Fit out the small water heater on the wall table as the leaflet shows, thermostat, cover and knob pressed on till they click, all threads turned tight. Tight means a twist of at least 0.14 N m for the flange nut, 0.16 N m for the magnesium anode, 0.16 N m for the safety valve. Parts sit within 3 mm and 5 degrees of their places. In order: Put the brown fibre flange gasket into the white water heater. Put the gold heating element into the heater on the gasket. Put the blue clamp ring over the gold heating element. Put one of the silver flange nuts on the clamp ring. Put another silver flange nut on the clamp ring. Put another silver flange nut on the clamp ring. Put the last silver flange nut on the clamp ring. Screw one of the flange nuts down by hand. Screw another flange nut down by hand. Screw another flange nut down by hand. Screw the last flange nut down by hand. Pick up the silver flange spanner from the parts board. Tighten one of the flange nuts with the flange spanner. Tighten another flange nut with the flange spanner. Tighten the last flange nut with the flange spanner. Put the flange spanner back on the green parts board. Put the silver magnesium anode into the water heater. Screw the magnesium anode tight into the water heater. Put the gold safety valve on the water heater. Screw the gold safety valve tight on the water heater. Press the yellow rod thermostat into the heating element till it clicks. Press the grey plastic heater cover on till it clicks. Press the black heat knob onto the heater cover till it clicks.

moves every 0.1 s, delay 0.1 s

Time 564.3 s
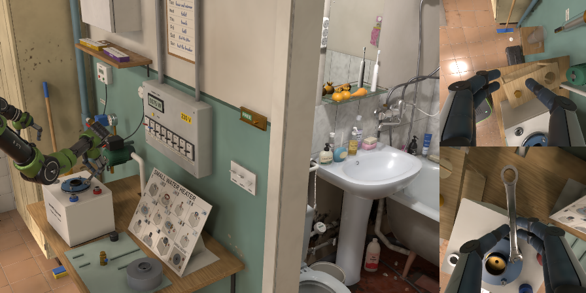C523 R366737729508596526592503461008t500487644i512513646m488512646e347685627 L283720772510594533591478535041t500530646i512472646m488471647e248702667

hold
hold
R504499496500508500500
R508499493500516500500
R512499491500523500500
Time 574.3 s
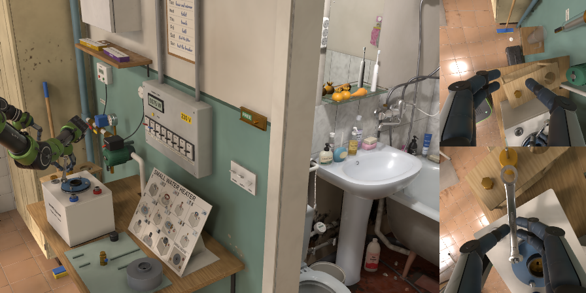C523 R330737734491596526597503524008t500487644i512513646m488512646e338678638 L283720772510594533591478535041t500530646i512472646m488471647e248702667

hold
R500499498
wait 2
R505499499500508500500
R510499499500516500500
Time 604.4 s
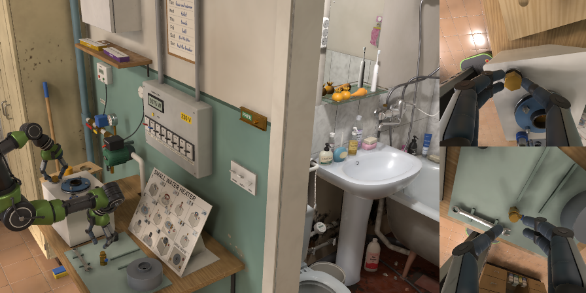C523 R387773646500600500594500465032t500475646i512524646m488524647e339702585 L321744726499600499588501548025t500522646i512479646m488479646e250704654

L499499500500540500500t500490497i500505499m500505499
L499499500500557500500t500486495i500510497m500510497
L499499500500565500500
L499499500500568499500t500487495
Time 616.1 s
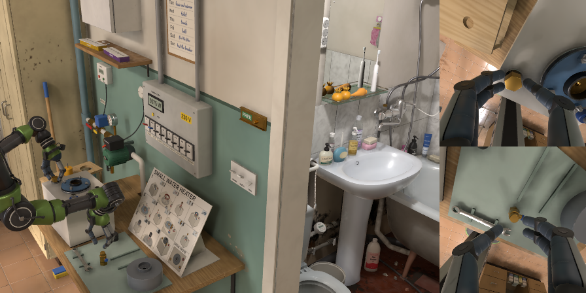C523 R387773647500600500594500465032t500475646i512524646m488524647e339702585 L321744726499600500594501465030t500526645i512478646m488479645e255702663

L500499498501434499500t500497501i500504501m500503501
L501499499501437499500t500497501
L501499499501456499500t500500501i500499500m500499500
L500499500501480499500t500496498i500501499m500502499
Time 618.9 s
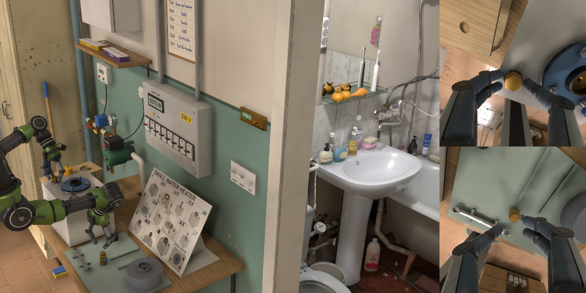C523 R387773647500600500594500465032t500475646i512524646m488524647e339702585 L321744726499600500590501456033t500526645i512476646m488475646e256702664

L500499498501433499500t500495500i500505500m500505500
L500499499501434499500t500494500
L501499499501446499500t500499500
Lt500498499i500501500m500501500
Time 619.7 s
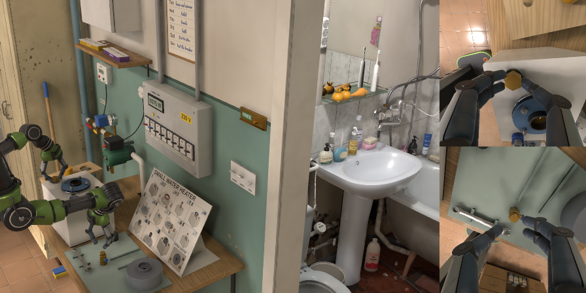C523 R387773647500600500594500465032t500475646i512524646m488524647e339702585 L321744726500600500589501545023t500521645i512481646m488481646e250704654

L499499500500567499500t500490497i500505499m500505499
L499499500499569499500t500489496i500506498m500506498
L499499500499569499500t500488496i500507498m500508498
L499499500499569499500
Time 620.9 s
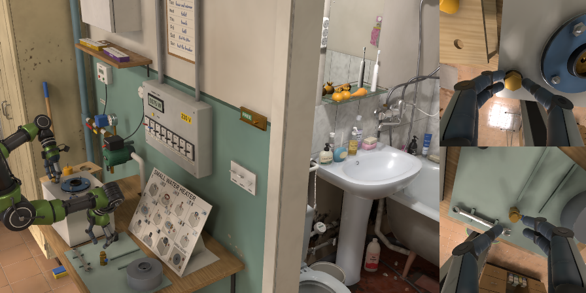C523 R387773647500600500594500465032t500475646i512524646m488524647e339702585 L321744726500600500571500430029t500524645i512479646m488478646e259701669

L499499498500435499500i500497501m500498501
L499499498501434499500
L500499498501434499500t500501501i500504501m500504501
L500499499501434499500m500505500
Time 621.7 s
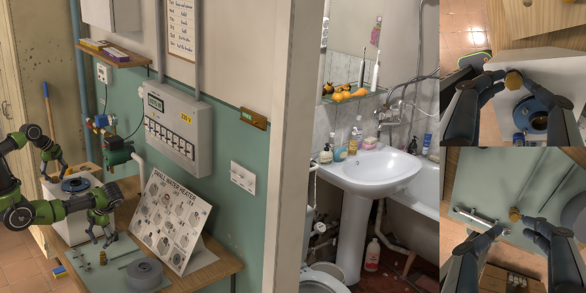C523 R387773646500600500594500465032t500475646i512524646m488524647e339702585 L321744726500600499586501551028t500526646i512480647m488481647e250704654

L499500500501549500500
L499500500500562500500t500499500i500501500m500501500
L499499500500567499500t500493497i500505498m500505498
L499499500499569499500t500488495i500509497m500508497
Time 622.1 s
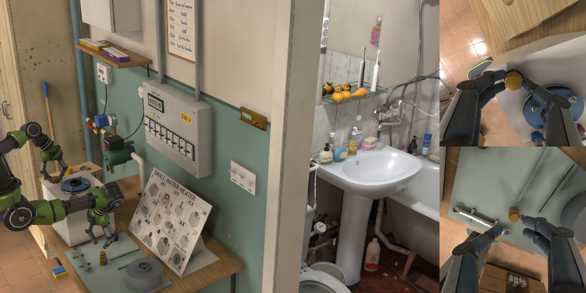C523 R387773646500600500594500465032t500475646i512524646m488524647e339702585 L321744726499600500599501514023t500522646i512481647m488482647e251703656

L500499500499569499500i500509497m500508497
L500498500499569499500t500488496i500509497m500509497
L500498500499556499500t500494498i500505499m500504499
Lt500501500i500499500m500500501
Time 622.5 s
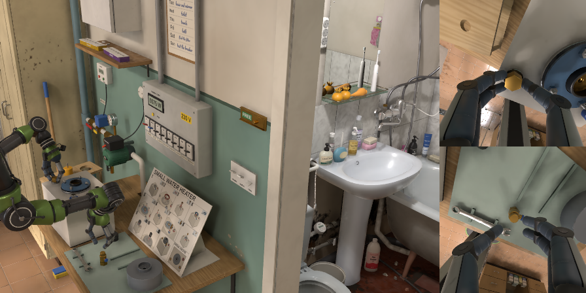C523 R387773647500600500594500465032t500475646i512524646m488524647e339702585 L321745726499600501582501443020t500521645i512482646m488483646e257701666

L500498500499515500500t500502500i500498500m500498500
L500498500499502500500t500503500i500497500m500497500
Lt500504500i500496500m500496500
L499499499t500503500i500497500m500497500
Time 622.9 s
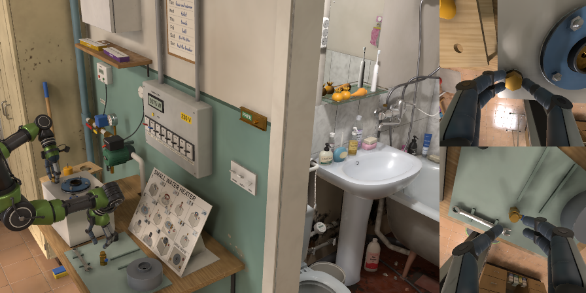C523 R387773647500600500594500465032t500475646i512524646m488524647e339702585 L321744726500600500562500422025t500523645i512480646m488481646e260700670

L499499499500499500500t500501500i500497500m500497500
Li500498500m500497500
Li500498500m500497500
hold
L499500499500496500500i500499500
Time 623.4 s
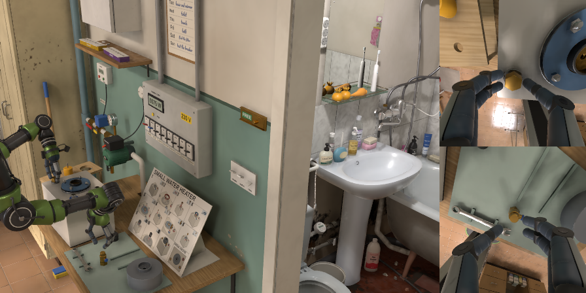C523 R387773647500600500594500465032t500475646i512524646m488524647e339702585 L321744726500600500563500423032t500526645i512476646m488476647e260700670

L499500499500479500500t500501500m500499500
L499500499500459500500i500499500
L499499498500444500500
L499499498500437500500
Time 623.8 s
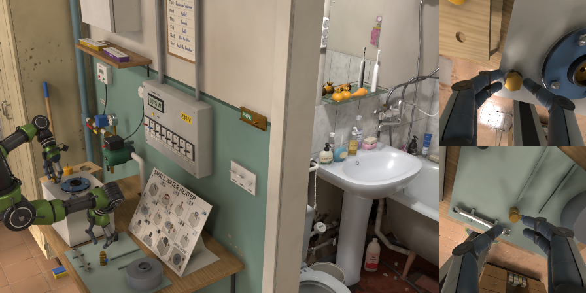C523 R387773647500600500594500465032t500475646i512524646m488524647e339702585 L321745726500600500581500442034t500526645i512475646m488475647e258701668

L499499498501435500500
L499499498501434499500t500497500i500504500m500504500
L500499498501434499500m500505500
L501499499501437499500t500496500i500505500m500505500
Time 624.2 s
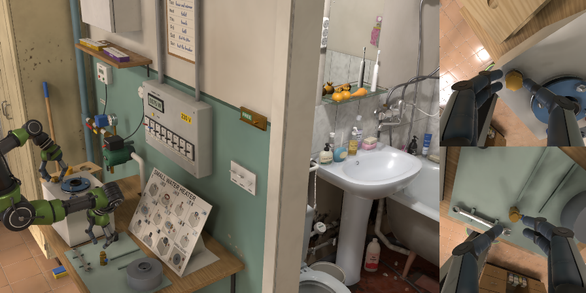C523 R387773646500600500594500465032t500475646i512524646m488524647e339702585 L321745726499600499599501510031t500525645i512476646m488477647e252703658

L501499499502456499500t500496500i500505500m500505500
L501499499502480499500t500499500i500501500m500501500
L499499499501513499500t500496499i500502499m500503499
L498499500500539500500t500492497i500505498m500505498
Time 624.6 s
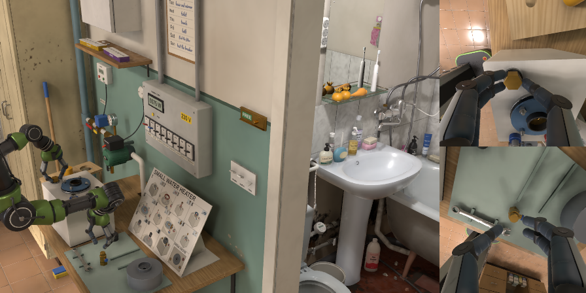C523 R387773646500600500594500465032t500475646i512524646m488524647e339702585 L321744726500600500585500552025t500523645i512481646m488481647e249704653

L498499500500557500500t500489496i500507497m500508497
L499499500500565500500i500506498m500506498
L499499500500568499500t500488496i500507498m500506498
L499499500499569499500t500489497
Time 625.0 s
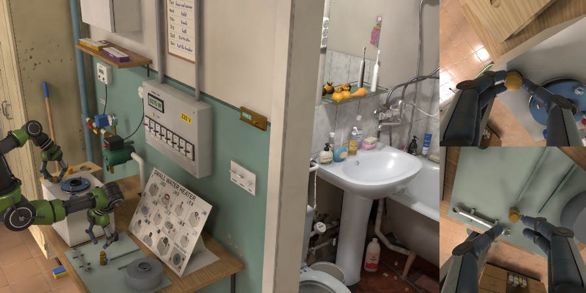C523 R387773647500600500594500465032t500475646i512524646m488524647e339702585 L321745726499600501600501496020t500521644i512483645m488485645e252703657

L499499500499569499500
L499499500499565499500t500492498i500505499m500504499
L499499500499546499500t500498499i500502499m500501499
Lt500501500i500499500m500499500
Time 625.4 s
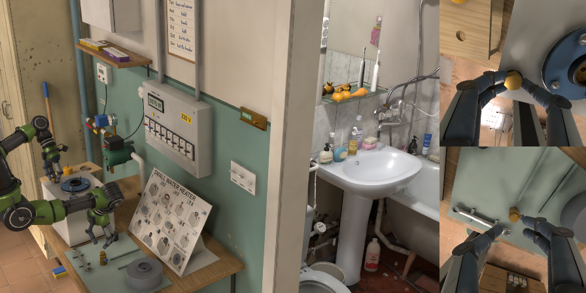C523 R387773646500600500594500465032t500475646i512524646m488524647e339702585 L321745726500600501572501430020t500521644i512483645m488484645e258701667

L500499500499508500500t500502500i500498500m500498500
L500498500499496500500t500503500i500497500m500497500
L499499499500477500500
L499499499500458500500
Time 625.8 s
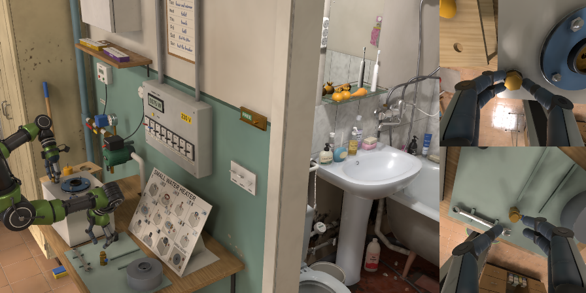C523 R387773647500600500594500465032t500475646i512524646m488524647e339702585 L321744726500600500564500423025t500524644i512480645m488482645e260700670

L499500498500443500500t500499500i500498500m500496500
L499499498500436500500t500499500
L499499498500434500500
L499499499501434499500t500502501i500502501m500501501
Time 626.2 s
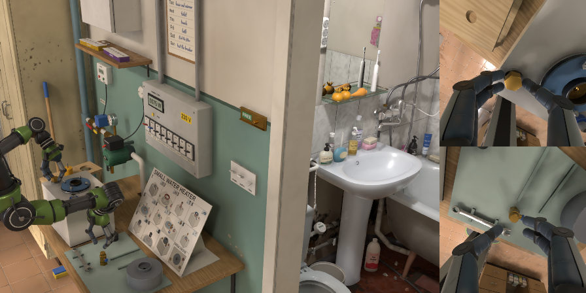C523 R387773647500600500594500465032t500475646i512524646m488524647e339702585 L321745726499600500596501474028t500524645i512478645m488478645e255702663

L500499499501434499500
L500499499501438499500i500503501
L501498499501456499500i500503500m500503500
L501499499502480499500t500497500i500501500m500501500
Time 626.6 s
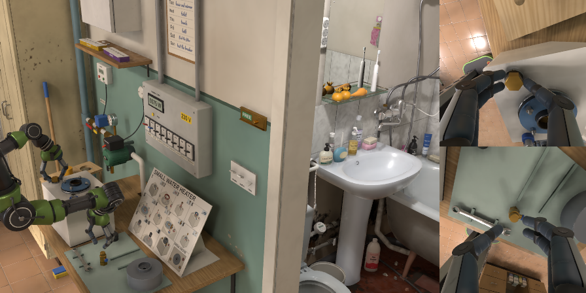C523 R387773647500600500594500465032t500475646i512524646m488524647e339702585 L321745726499600499590501543029t500526645i512480646m488480646e250703655

L500499499501513499500t500492498i500504499m500503499
L499500499500540500500t500488496i500507497m500507498
L498500500500557500500t500499500i500501500m500499500
L498500500500565500500t500495499i500502500m500501500
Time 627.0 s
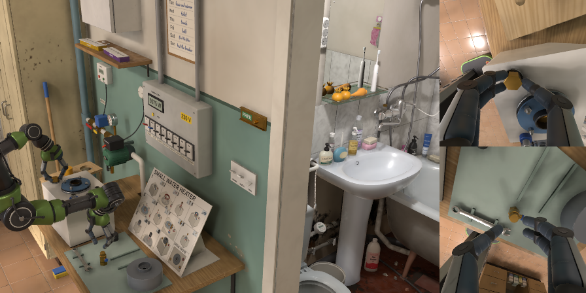C523 R387773647500600500594500465032t500475646i512524646m488524647e339702585 L321745726499600500595501531022t500523645i512484645m488484645e250704654

L499499499500568499500t500490497i500505498m500504499
L499499499499569499500t500487496i500508497m500507498
L500499500499569499500t500489496i500508497
L499498500499565499500t500492497i500507498m500504499
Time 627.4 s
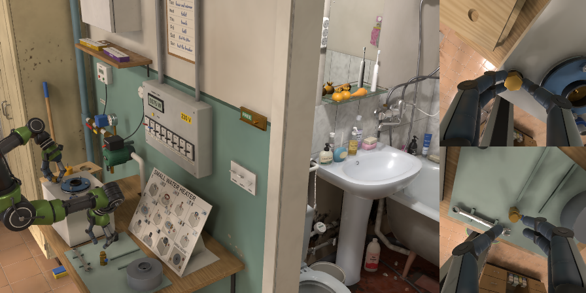C523 R387773647500600500594500465032t500475646i512524646m488524647e339702585 L321745726499600501591502460020t500521645i512484646m488484645e255702662

L499498500499546499500t500498500i500502500m500501500
Lt500501500i500499500m500499500
L499498499499508500500t500502500i500498500m500497500
L499498499499499500500t500503500i500497500m500496500
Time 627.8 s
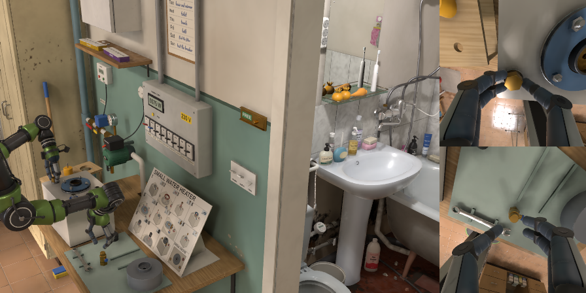C523 R387773647500600500594500465032t500475646i512524646m488524647e339702585 L321745726500600501562501422023t500523645i512482646m488484645e260700669

Li500497500
Li500496500m500496500
Li500496500m500496500
Li500496500m500496501
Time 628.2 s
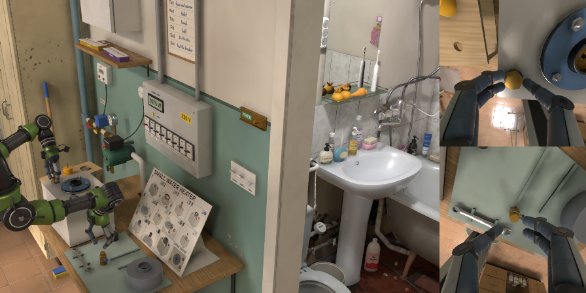C523 R387773647500600500594500465032t500475646i512524646m488524647e339702585 L321744726500600500564500423029t500525645i512479646m488480645e260700670

Lm500497501
Lt500501501m500498501
L500500499500489500500m500498501
L500500499500470500500
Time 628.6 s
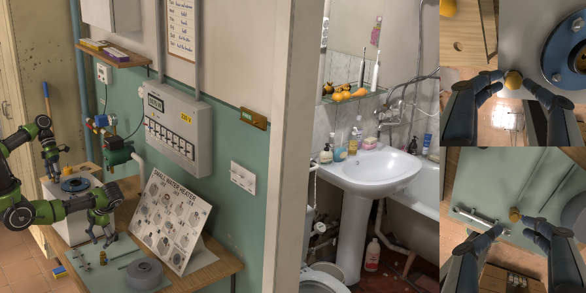C523 R387773647500600500594500465032t500475646i512524646m488524647e339702585 L321745726500600500564500423033t500526645i512476646m488476646e260700670

L500500499500451500500m500499500
L499499499500440500500
L499499499501435500500
L500499498501434499500
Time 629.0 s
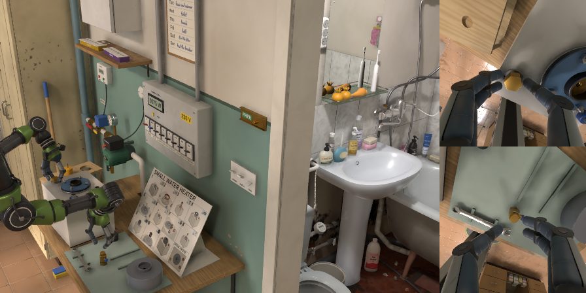C523 R387773647500600500594500465032t500475646i512524646m488524647e339702585 L321745726499600499593501465034t500526646i512476646m488475647e256702664

L500499498501434499500t500494500i500504501m500505500
L500499498501434499500
L501499499502446499500t500494499i500504500
Lt500498499i500502500m500501500
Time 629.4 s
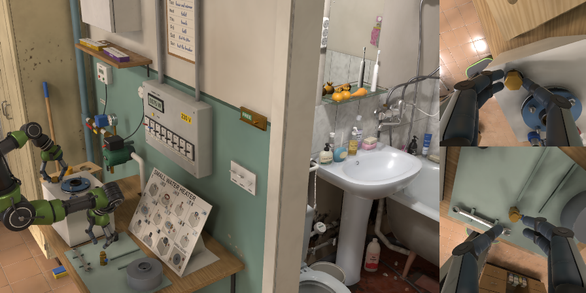C523 R387773646500600500594500465032t500475646i512524646m488524647e339702585 L321745726499600499593501536027t500523646i512478647m488479647e251703656

L500499500501497499500t500495498i500502499m500502499
L498499500500527500500t500491497i500505498m500505498
L498499500500549500500t500487495i500509497m500508497
L498499500500562500500m500507498
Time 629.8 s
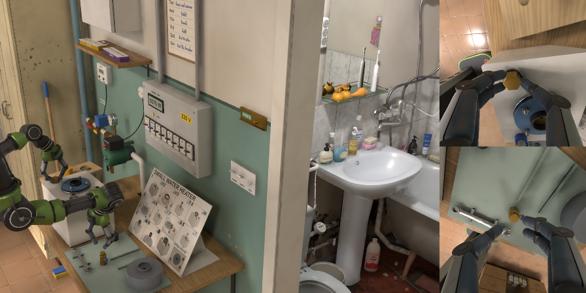C523 R387773647500600500594500465032t500475646i512524646m488524647e339702585 L321745726499600500592501539022t500521645i512481646m488482645e250704654

L499499499500567499500t500487496
L498499500499569499500i500507498
L499499500499569499500
L499499500499569499500
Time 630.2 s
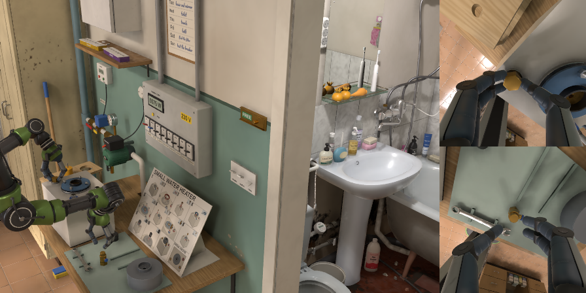C523 R388773646500600500594500465032t500475646i512524646m488524647e339702585 L321745726499600501595501468020t500520645i512482646m488483645e254703661

L499499500499557499500t500494498i500504499m500503499
Lt500501500i500501500m500501500
L499498501499515500500t500502500i500499500m500498500
L499498500499503500500t500502500i500497500m500497500
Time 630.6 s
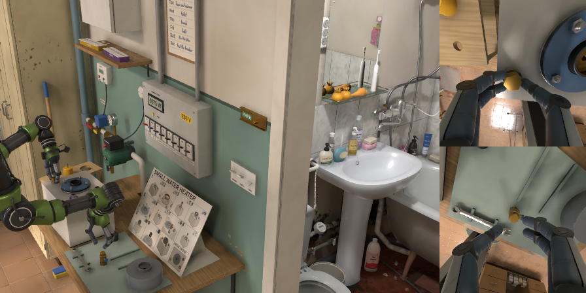C523 R387773647500600500594500465032t500475646i512524646m488524647e339702585 L321745726500600501563501423022t500521645i512482646m488483645e260700669

L499499500499490500500t500503500i500496500m500496500
L499499499500474500500m500497500
L499499499500469500500t500499500i500500501m500499501
Lt500493498i500505499m500503500
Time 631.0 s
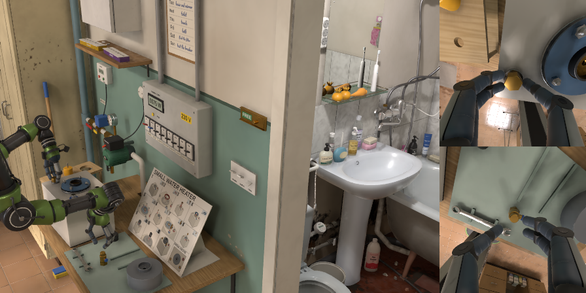C523 R387773647500600500594500465032t500475646i512524646m488524647e339702585 L321745726499600500573501432029t500525645i512478646m488479645e259700669

L499499499500499499500t500488497i500509498m500508499
L499500500500523499500t500487496i500509497m500509498
L499500500500530500500t500490497i500505499m500505499
Lt500496499i500499500m500499500
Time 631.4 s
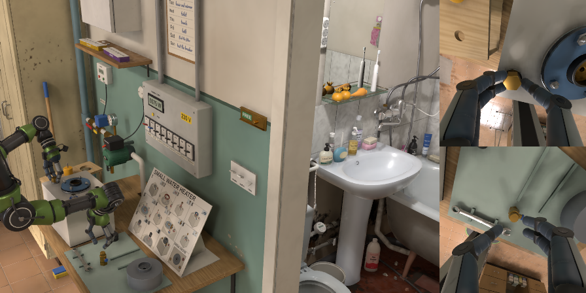C523 R387773646500600500594500465032t500475646i512524646m488524647e339702585 L321745726500600500573500432021t500521645i512483645m488483645e258701667

L499499500500510500500t500502500i500494501m500494501
L499499500500501500500t500505501i500493501m500492501
L499499500500498500500t500505501i500493501m500492501
Lt500504501i500496501m500495501
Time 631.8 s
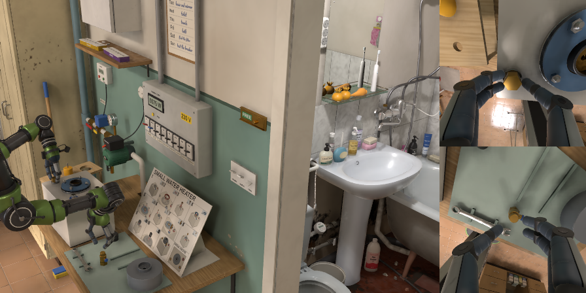C523 R387773647500600500594500465032t500475646i512524646m488524647e339702585 L321745726500600500565500424029t500525645i512478646m488478646e260700670

Lt500501500m500498500
hold
hold
L499500499500479499500
L499500499500457499500
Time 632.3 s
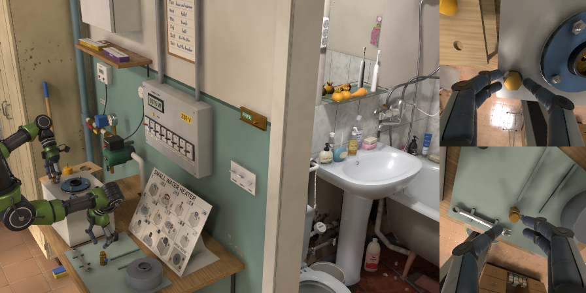C523 R387773647500600500594500465032t500475646i512524646m488524647e339702585 L321745726499600500566500424034t500526645i512475647m488475646e260700670

L498500499500441499500
L498499498500436499500
L499499498500436499500
L500499498501436499500
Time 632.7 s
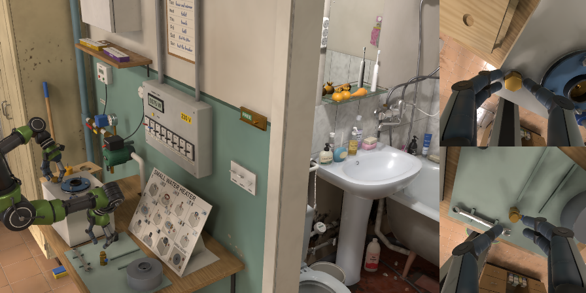C523 R387773647500600500594500465032t500475646i512524646m488524647e339702585 L321745726499600500595500468034t500526645i512475647m488475646e255702662

L501499499501436500500
L501499499501440499500t500496500i500505500m500503500
L501499499501458499500t500495500m500510500
Lt500495500i500506500
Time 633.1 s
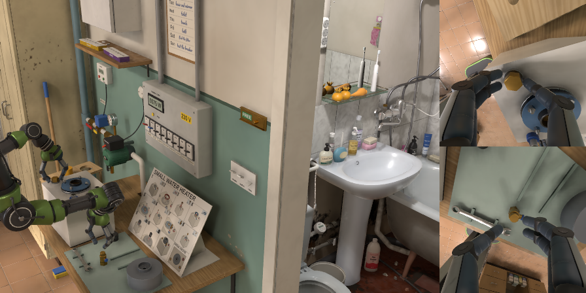C523 R387773646500600500594500465032t500475646i512524646m488524647e339702585 L321745726499600499593501537033t500526645i512475647m488475646e250703655

L499499499501494499500t500495500i500506500m500504500
L499499499501505500500t500495500i500505500
L499500499500523500500t500492497i500506498m500506498
L499500499500542501500t500485493i500511495m500513495
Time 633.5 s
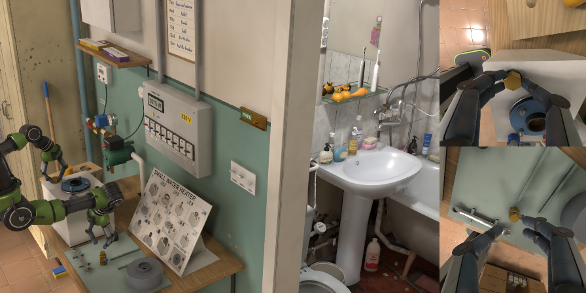C523 R387773647500600500594500465032t500475646i512524646m488524647e339702585 L321745726500600500585500553023t500521646i512482647m488481647e249704653

L499500499500557500500t500484493m500514495
L499499499500564500500t500482493i500511496m500514495
L499498499500567499500t500480492i500511496m500515495
L499498499499568499500t500478491i500513495m500517494
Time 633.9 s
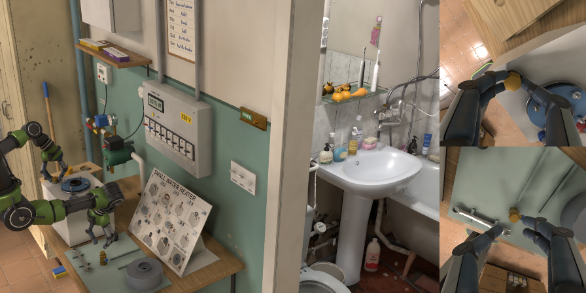C523 R387773647500600500594500465032t500475646i512524646m488524647e339702585 L321745726499600500600501504019t500520645i512484646m488483646e252703657

L499498500499568499500
L499498500499564499500
L499498500499547499500
hold
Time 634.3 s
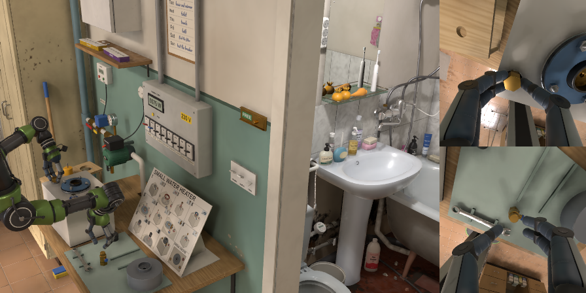C523 R387773647500600500594500465032t500475646i512524646m488524647e339702585 L321745726500600501576501435018t500519645i512484646m488483646e258701667

hold
Lt500481492i500511496m500515494
Lt500480491i500512495m500516493
Lt500479491i500513495m500517493
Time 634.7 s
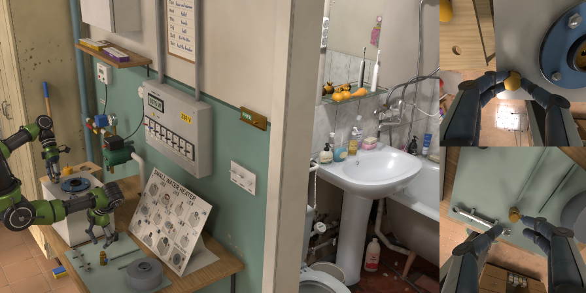C523 R387773647500600500594500465032t500475646i512524646m488524647e339702585 L321745726500600500559500419019t500520645i512484646m488483646e260700670

L499498500500499500500t500489496i500507498m500509497
L499498500500497500500t500500501i500500501m500500501
L499498500500485500500t500502500i500498500m500498500
L499499499500466500500t500502500i500497500m500497500
L498500499500449500500t500503499i500496499m500497499
